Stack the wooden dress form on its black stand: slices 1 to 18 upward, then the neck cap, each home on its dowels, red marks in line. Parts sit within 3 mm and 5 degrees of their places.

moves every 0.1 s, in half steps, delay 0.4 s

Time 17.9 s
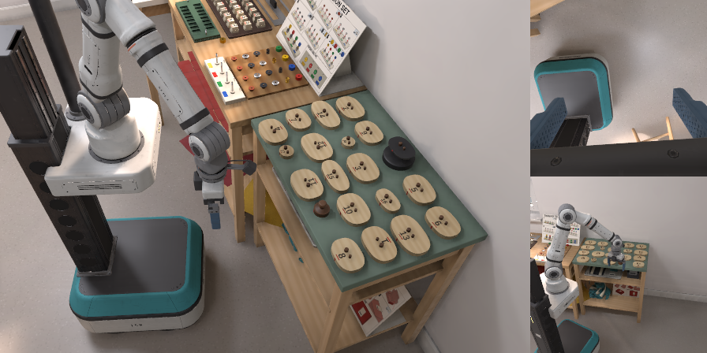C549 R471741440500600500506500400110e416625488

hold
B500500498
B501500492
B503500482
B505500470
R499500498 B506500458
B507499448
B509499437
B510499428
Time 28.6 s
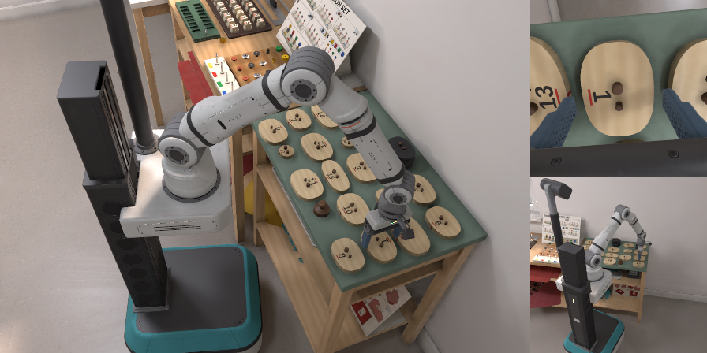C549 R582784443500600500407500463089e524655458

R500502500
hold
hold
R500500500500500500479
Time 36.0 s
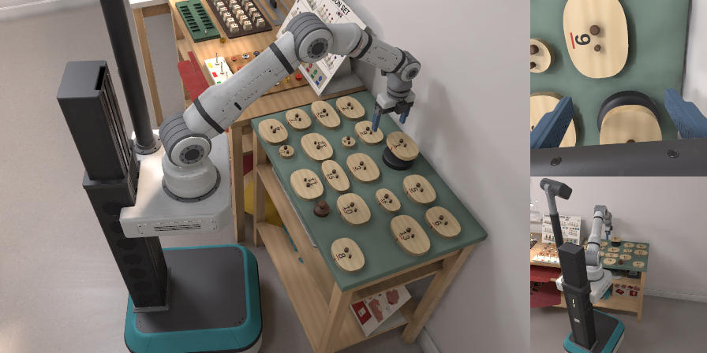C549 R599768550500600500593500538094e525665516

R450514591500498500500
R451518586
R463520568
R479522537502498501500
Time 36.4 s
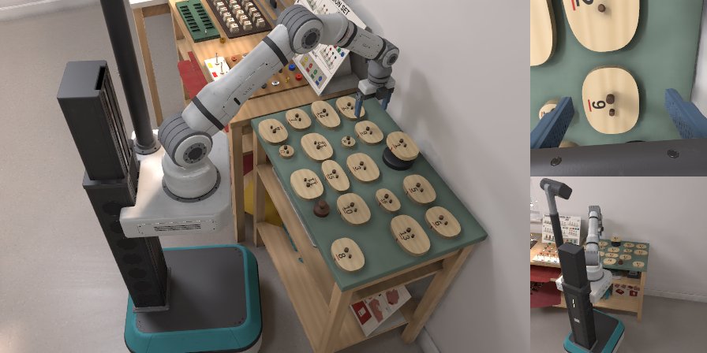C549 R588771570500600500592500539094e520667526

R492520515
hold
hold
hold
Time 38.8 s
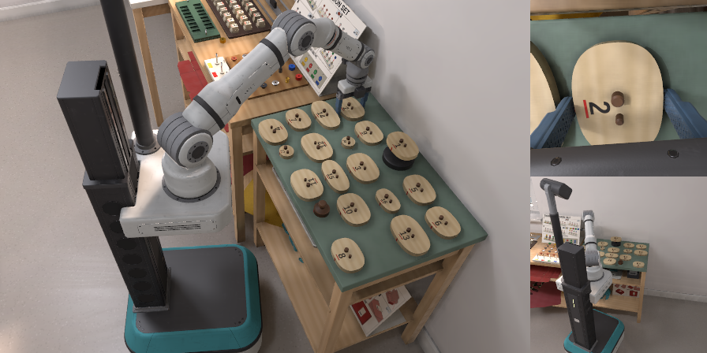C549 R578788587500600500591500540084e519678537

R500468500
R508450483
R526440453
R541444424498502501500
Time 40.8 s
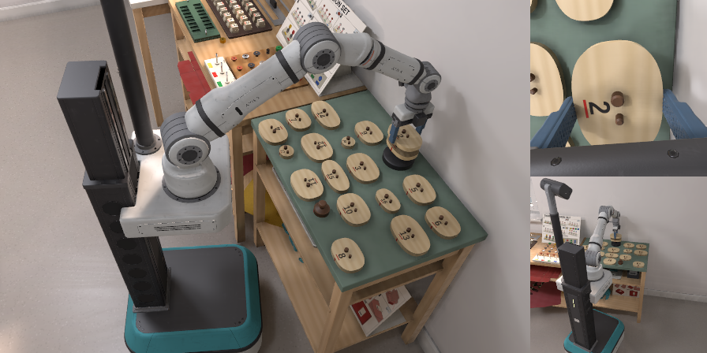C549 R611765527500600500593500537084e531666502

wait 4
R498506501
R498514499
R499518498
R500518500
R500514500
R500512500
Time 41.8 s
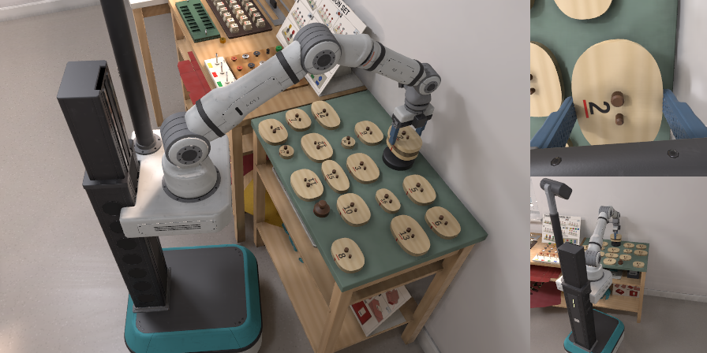C549 R611766527500600500593500537084e532667503

hold
hold
R500502500500500500513
hold
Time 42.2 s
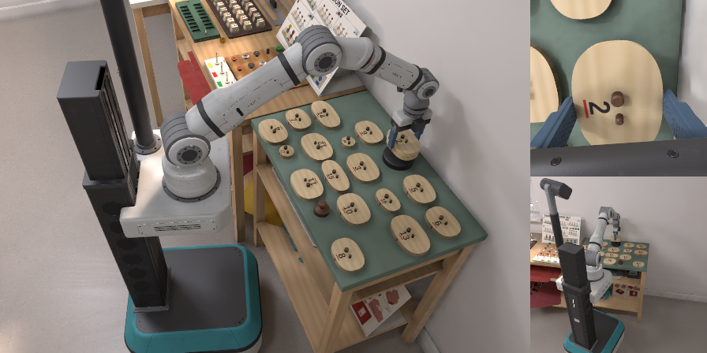C549 R611770527500600500593500537084e533668503

hold
hold
R498496501
R498480501
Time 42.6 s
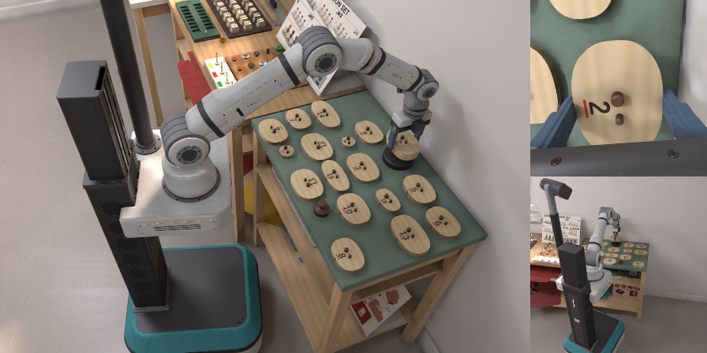C549 R611771527500600500593500537091e533669503

R495460497
R475442490
R449440481
R426460471500502500500
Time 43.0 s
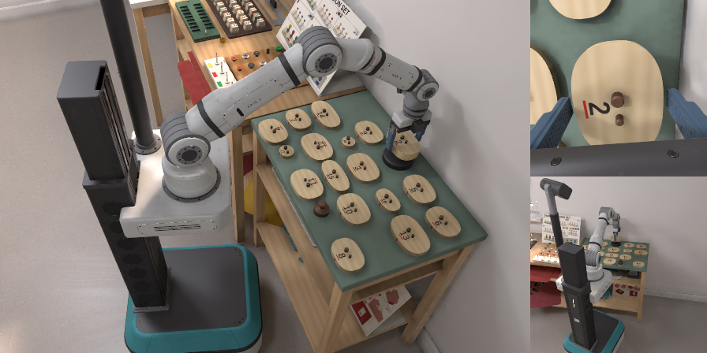C549 R611770527500600500593500537097e532668503

R409494465
R409526465
R416546467
R432566473498502501500
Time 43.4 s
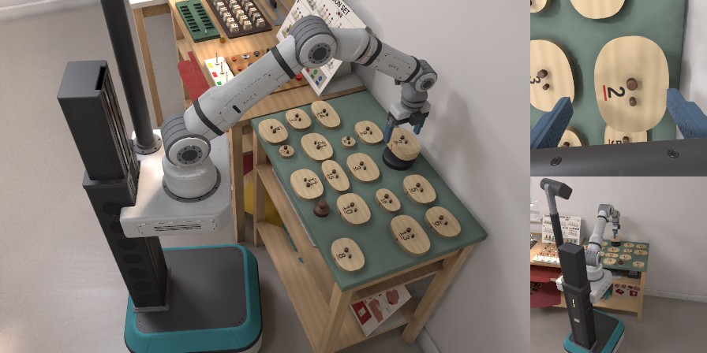C549 R603759524500600500593500537097e523654500

R451574480
R475564490
R493542496
R500518500
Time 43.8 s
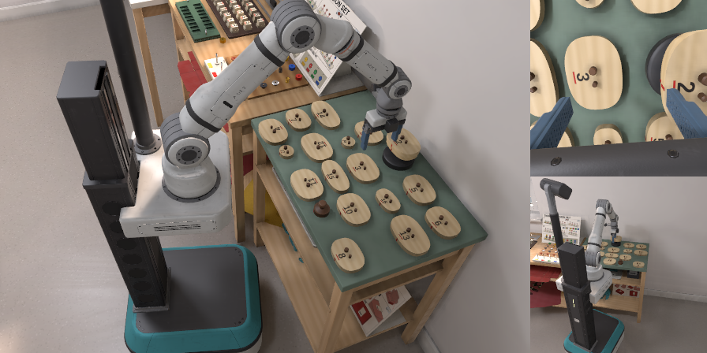C549 R585765517500600500593500536097e517647497

hold
hold
hold
R500520500
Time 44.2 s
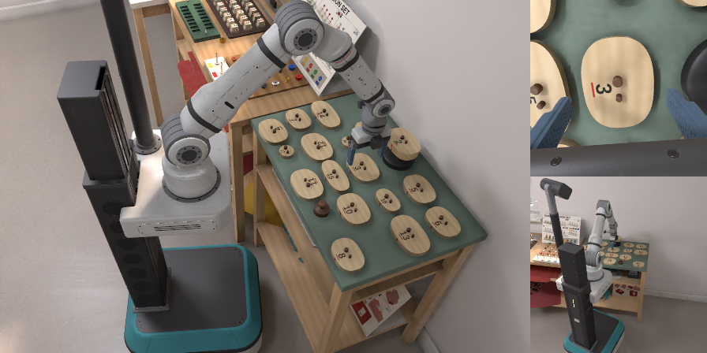C549 R580777515500600500593500536097e520650498

R500540500
R500544500
R500534500
R498524499
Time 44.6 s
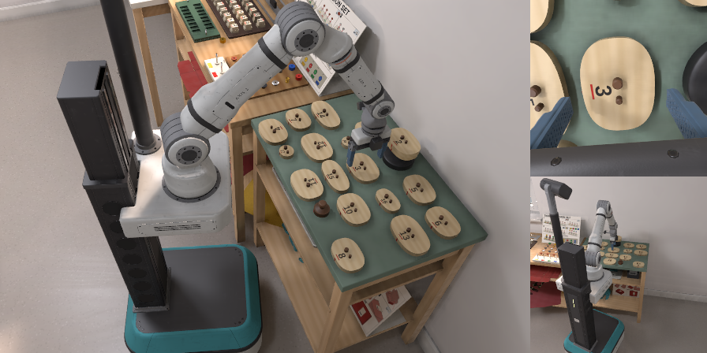C549 R580779515500600500593500536097e521651498

R498516499
R500508500
hold
hold
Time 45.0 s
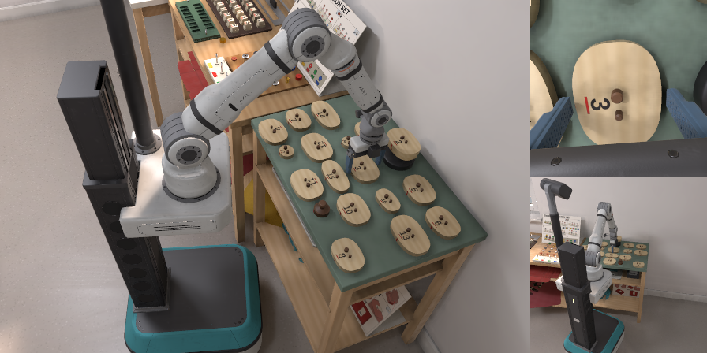C549 R580787515500600500593500536097e524655499

hold
R500500500500502500479
hold
hold
hold
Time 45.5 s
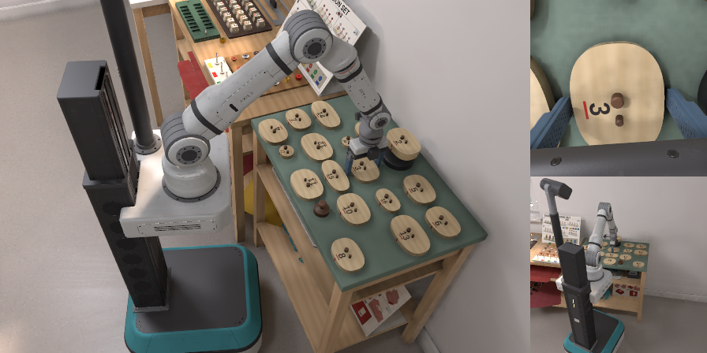C549 R580788515500600500593500536097e525656499

hold
hold
R500488500
R500468500
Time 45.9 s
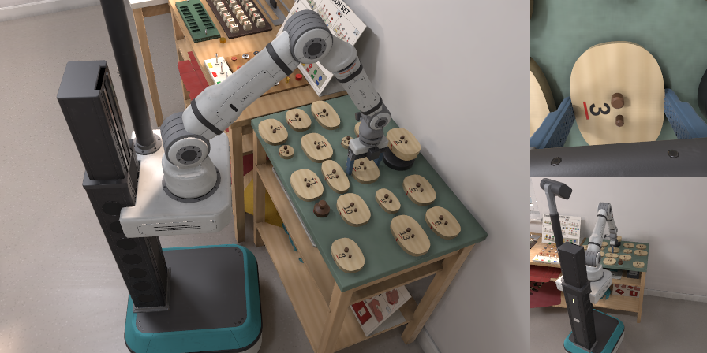C549 R580788515500600500594500535087e525656499

R504440501
R512412505
R526400511500498500500
R540404516
R563424524
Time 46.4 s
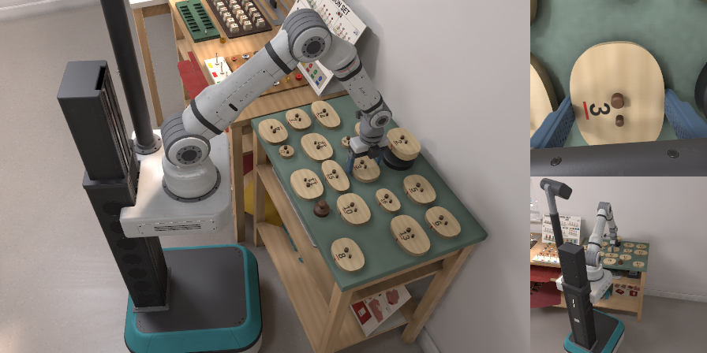C549 R580784515500600500594500535087e522652498

R584452533
R594478538
R596496538502498499500
R577508531
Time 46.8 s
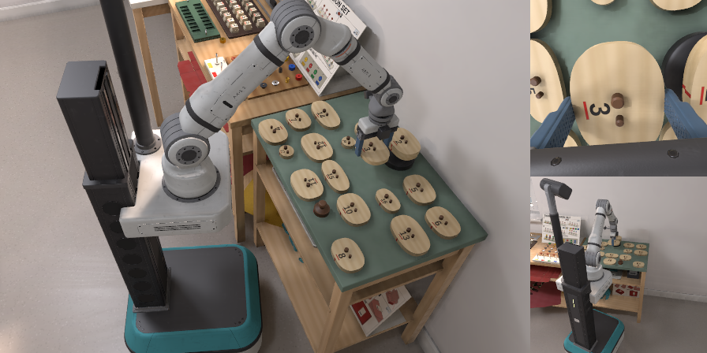C549 R587763518500600500593500536087e518648498

R544518517
R519516507
hold
hold
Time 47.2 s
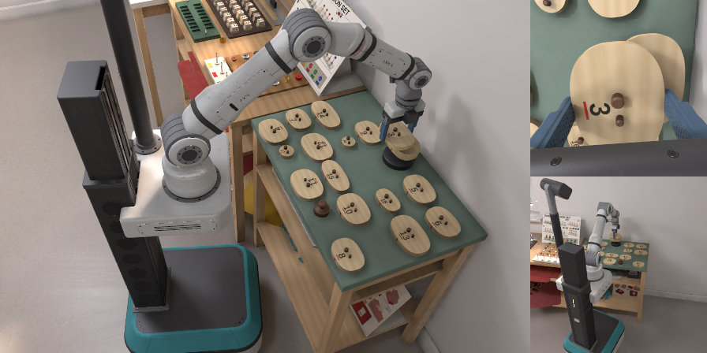C549 R607759526499600500593501536087e528661501

hold
R498506501
R500514500
R500518500
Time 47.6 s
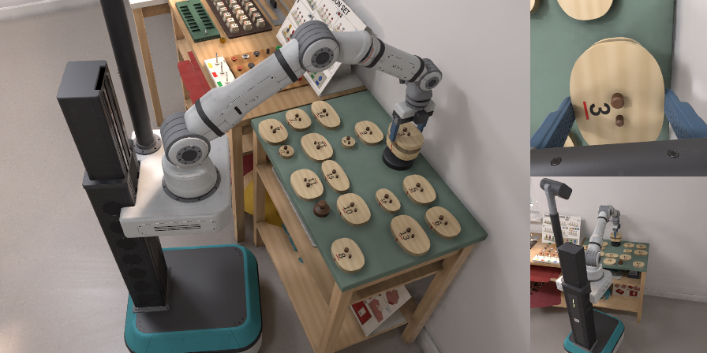C549 R611762527500600500593500536087e530664502

R500516500
R498514501
R498512501
hold
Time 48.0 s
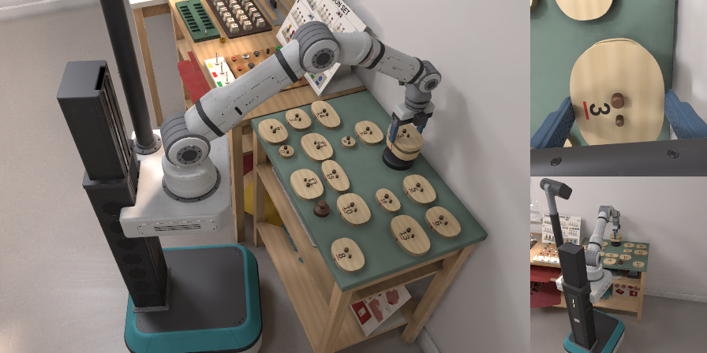C549 R611764527500600500593500536087e531665502

R500502500
hold
hold
R500502500500500500510
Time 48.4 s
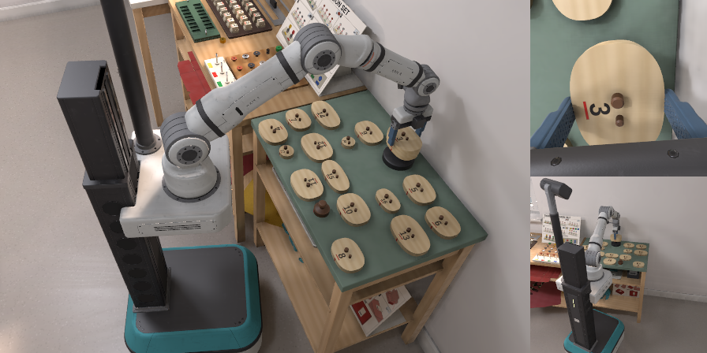C549 R611767528500600500593500536087e531666503

R500502500500500500508
hold
hold
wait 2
R500488500
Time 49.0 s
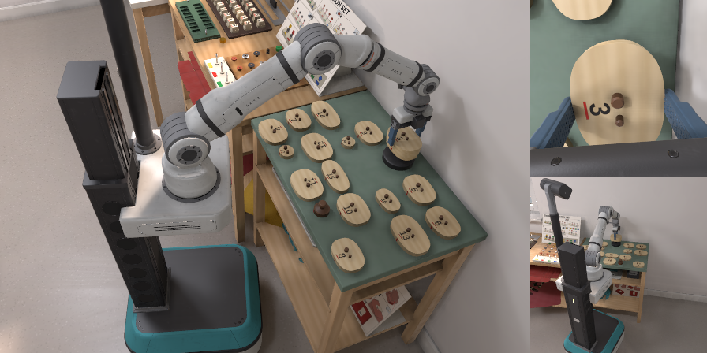C549 R611767528500600500593500536095e532667503

R498470501
R477458506
R440458517
R409470525500498500500
R398490528500496500500
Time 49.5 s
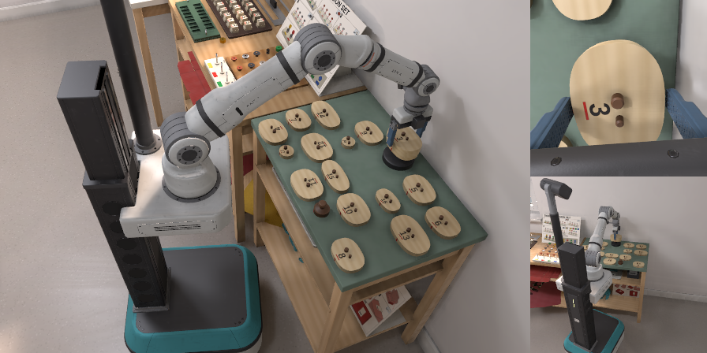C549 R611765528500600500593500536095e531665503

R394506529500496500500
R394512529501496502500
R394514529501496502500
R396518529
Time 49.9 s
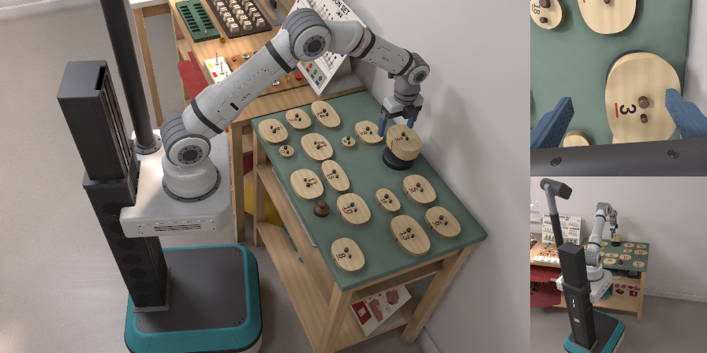C549 R597758531500600500593500537095e519652504

R396520531500496500500
R396520531
R394520529501496502500
R394520529
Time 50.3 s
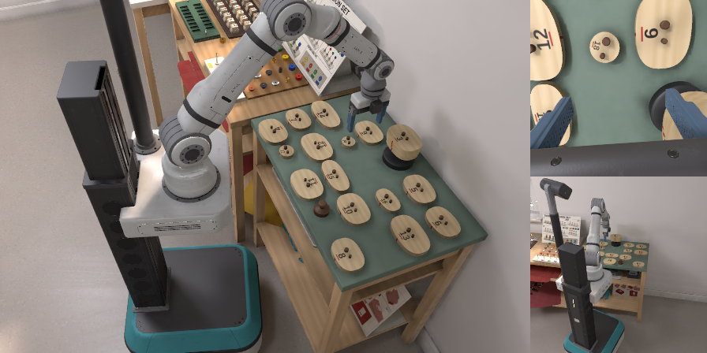C549 R574761538500600500592500540095e508642507

R396520529501498502500
R396520531500498500500
R394520529
R394520529501498502500
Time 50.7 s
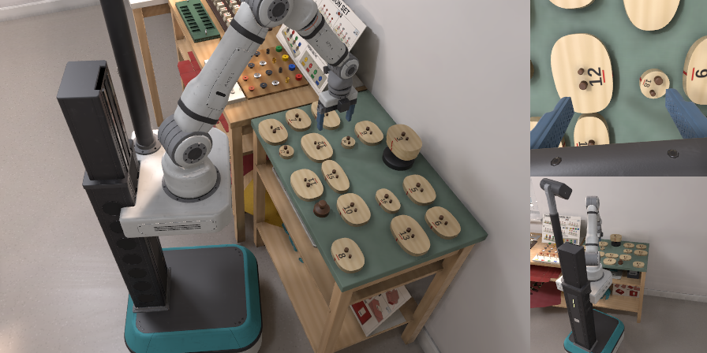C549 R551766544500600500591500542095e498637510

R398520528
R402524529
R422526524
R454526513
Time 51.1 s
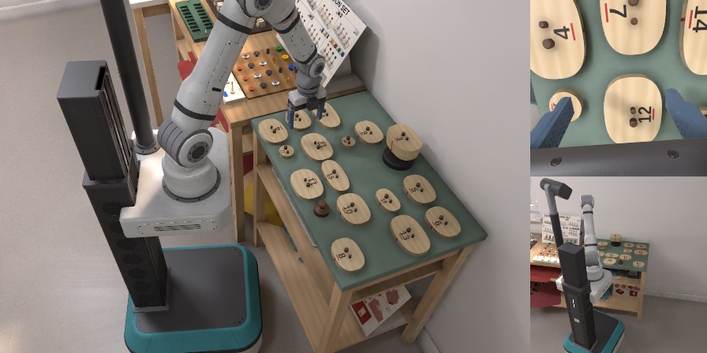C549 R528770550501600500590499543095e488634515

R483520505
hold
R500502500
hold
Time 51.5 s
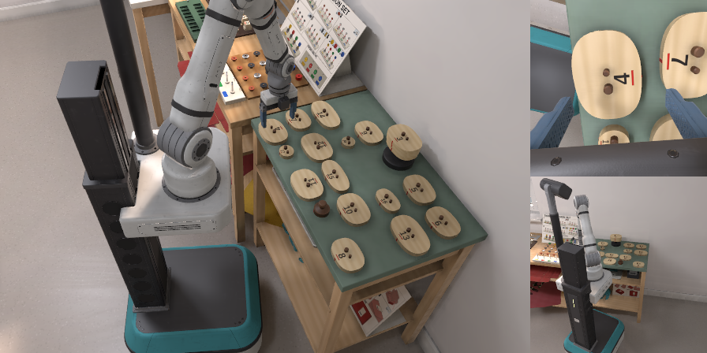C549 R509775556500600500590500544095e483635521

hold
hold
R499520498
R499540496
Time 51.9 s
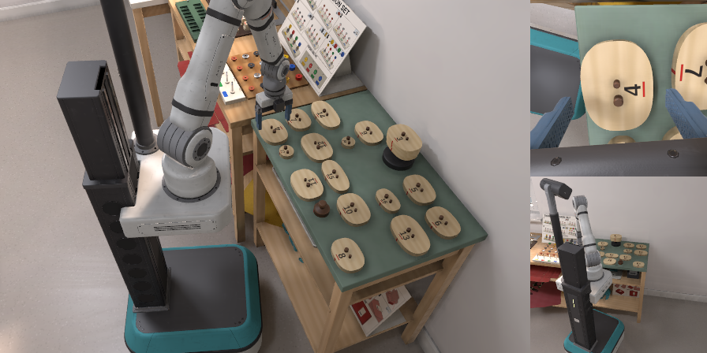C549 R508777556500600500590500544095e483636522

R499544498
R500534500
R500524500
R500516500
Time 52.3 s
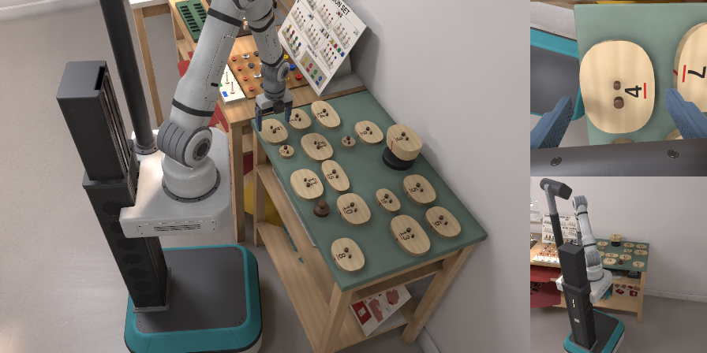C549 R508782555500600500590500544095e486638525

hold
hold
R500500500
hold
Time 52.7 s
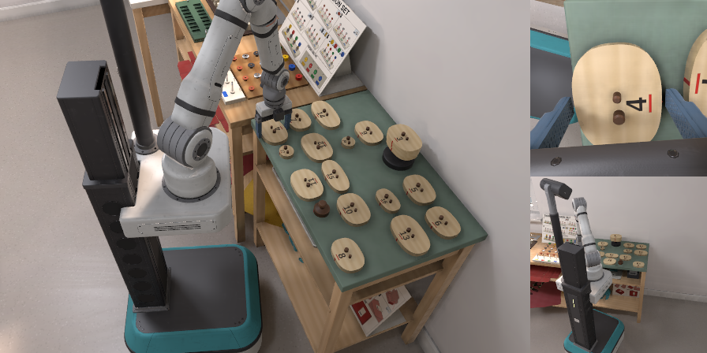C549 R508788555500600500590500544095e488642529

hold
hold
R499500498500500500479
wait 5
R500488500
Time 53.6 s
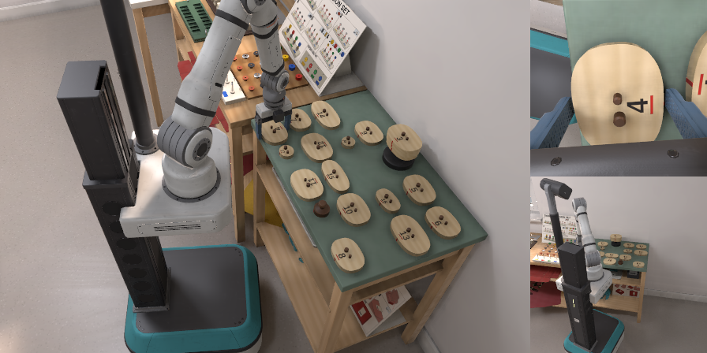C549 R508788555500600500590500544090e489642529

R500468500
R519450495500512500500
R554442485500530500500
R585446477500554500500
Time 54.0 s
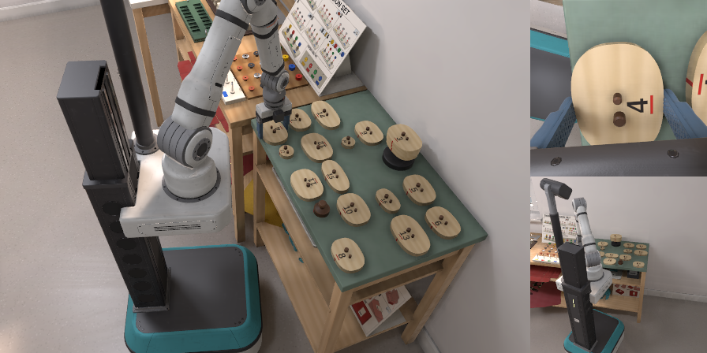C549 R508788555500600500590500544085e488642528

R600458472498578501500
R604466471498590501500
R606468471499594498500
R606468471499596498500
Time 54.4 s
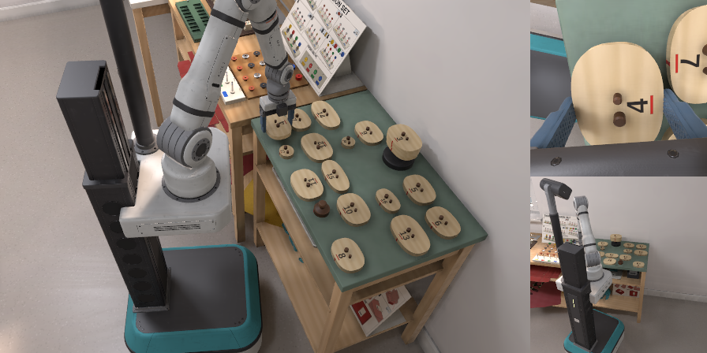C549 R516777553500600501596500529085e488636519

R604470471500596500500
R604472471500594500500
R604470469499594498500
R604468469499596498500
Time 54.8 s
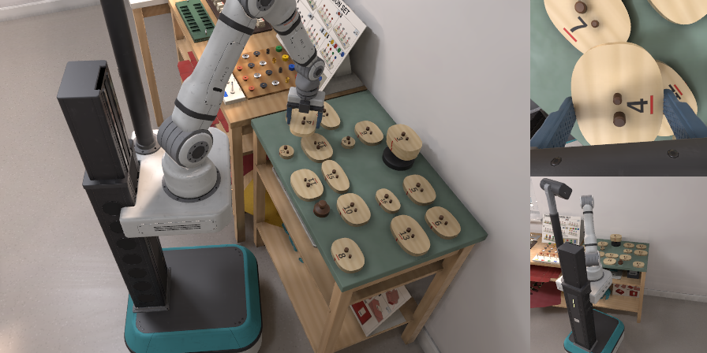C549 R538770547500600500593500462085e496637512

R604470471500596500500
R604472471500594500500
R604474471500594500500
R606476471500596500500
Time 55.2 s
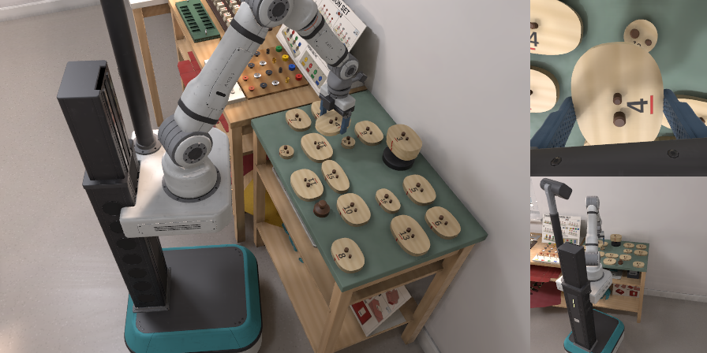C549 R561763541500600500545500411085e504640507

R606480471499596498500
R606490471499594498500
R602498472499594498500
R583508477500584500500
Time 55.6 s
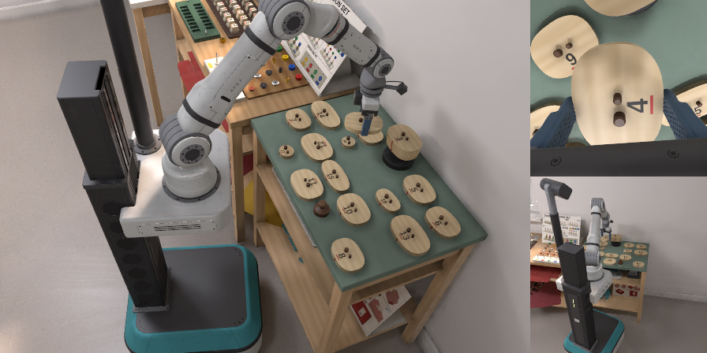C549 R584757535499600500475500403085e515648504

R548516487500562500500
R519514495499536498500
hold
hold
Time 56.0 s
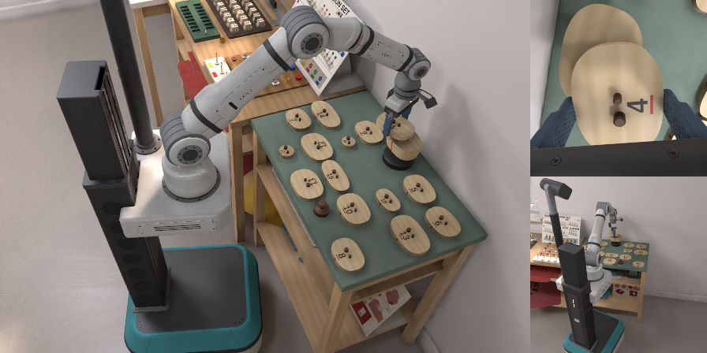C549 R607755529499600500418499443085e527661502

hold
R499508502
R499516502
R500518500
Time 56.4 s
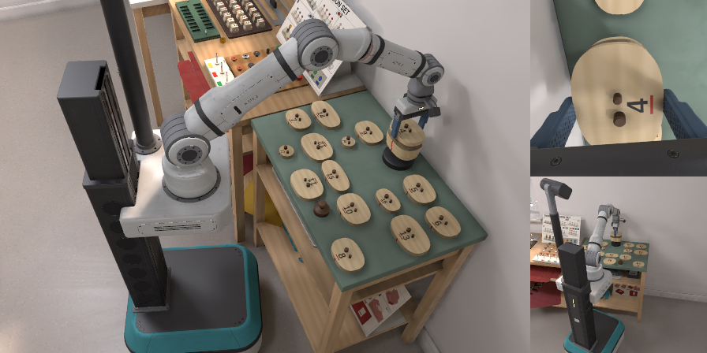C549 R611758527500600500407500463085e529663502

R500516500
R500514500
R500512500
hold
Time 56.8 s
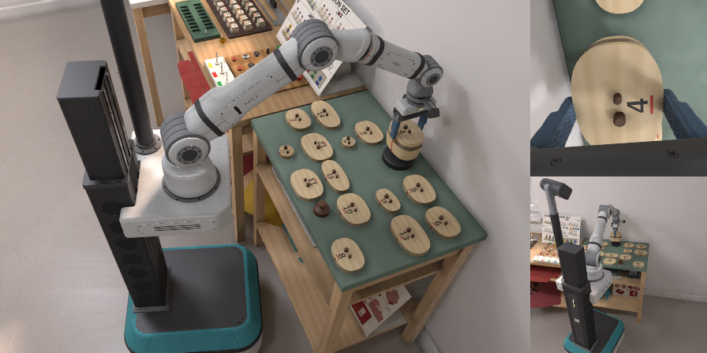C549 R611760528500600500407500463085e530664502

hold
R500502500500500500510
R498502501500500500508
hold
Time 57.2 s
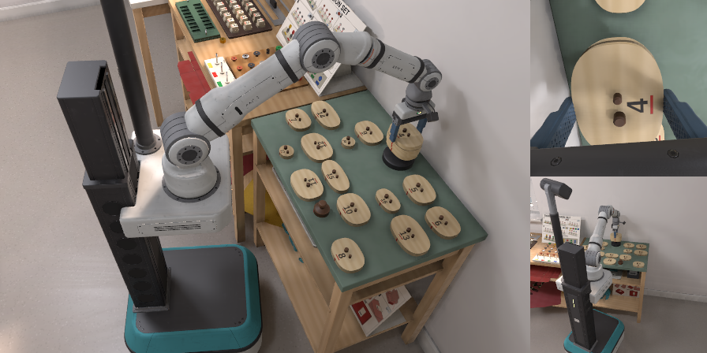C549 R611763528500600500407500463085e531665502

R500498500
R500496500
R500480500
R500464494
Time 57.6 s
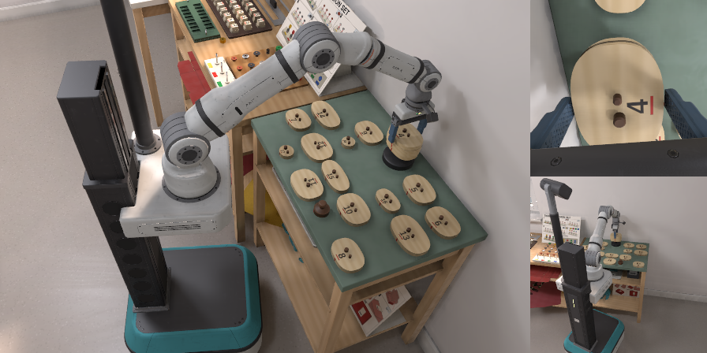C549 R611763528500600500407500463093e531665503

R509458466
R517468435500502500500
R525500416500504500500
R524534414500504500500
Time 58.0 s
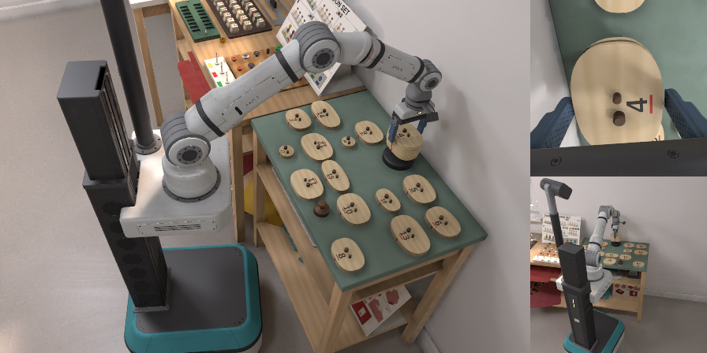C549 R611761528500600500407500463093e530664502

R523556419500504500500
R522562421500504500500
R519564426500504500500
R517564435500504500500
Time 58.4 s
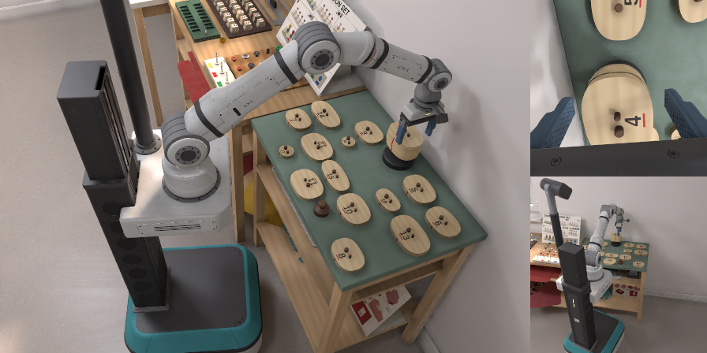C549 R615757514500600500406500465093e532664494

R512552459499504498500
R505534482
R499516496
R499504498
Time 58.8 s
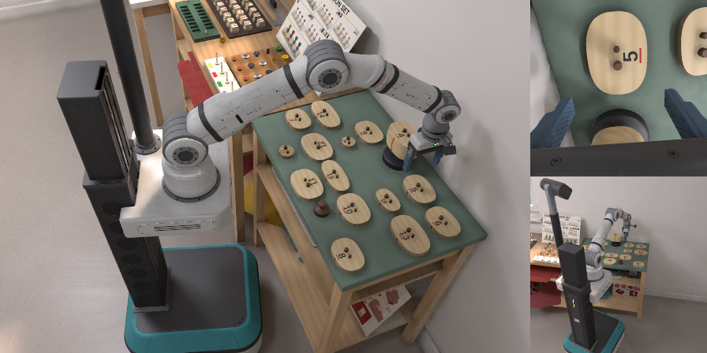C549 R620771497499600500405500467093e538672486

hold
hold
R501520502500500500497
R501540502500500500497
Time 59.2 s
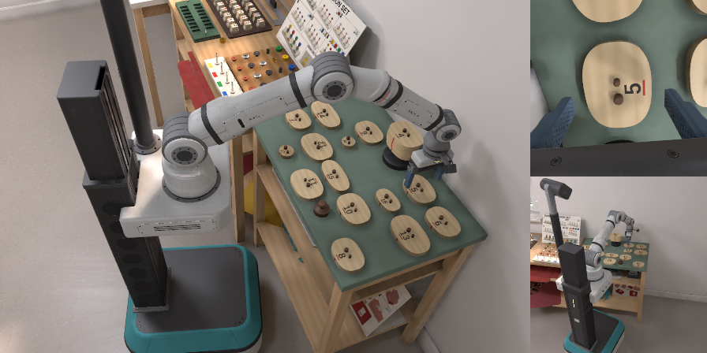C549 R621778493500600500405500469093e539674485

R501544502
R500534500
R498524501
R500516500
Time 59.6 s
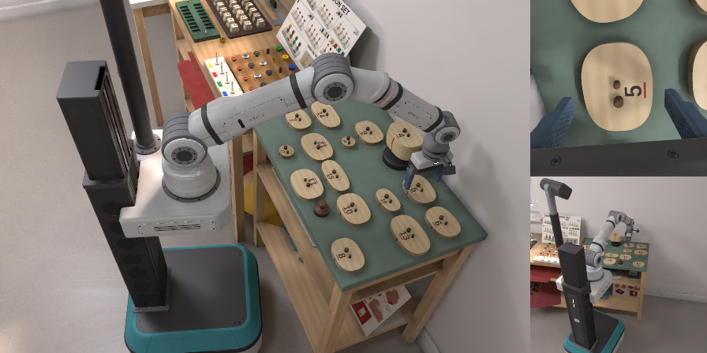C549 R621782493500600500405500469091e540677486

hold
hold
hold
R498500501500502500480
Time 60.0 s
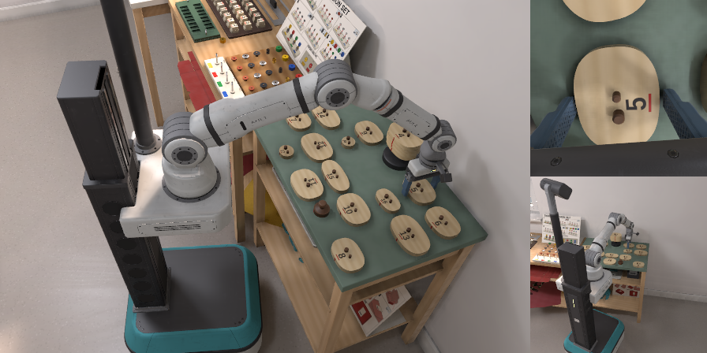C549 R621788493500600500405500469090e542680486

hold
R500500500
hold
hold
hold
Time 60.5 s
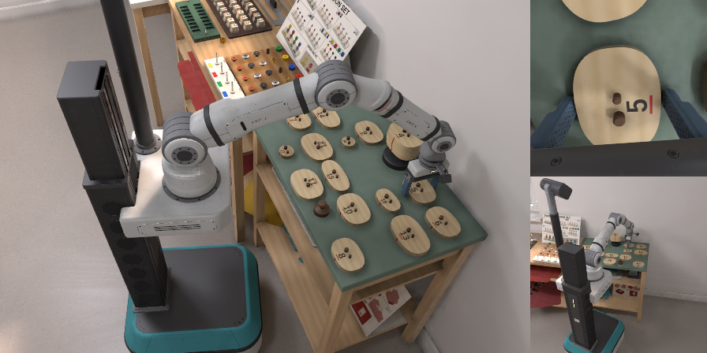C549 R621788493500600500405500470089e542680486

R500488500
R500470500
R500440500500498500500
R498410499
R498392501
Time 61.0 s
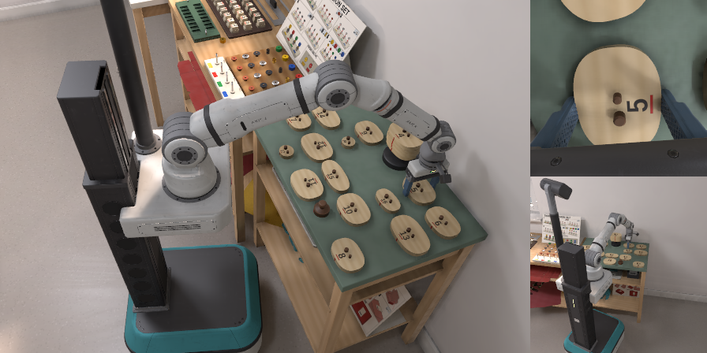C549 R621788493500600500405500470081e542680486

R498388507501498502500
R493400527501496502500
R483420557
R475444582498496501500
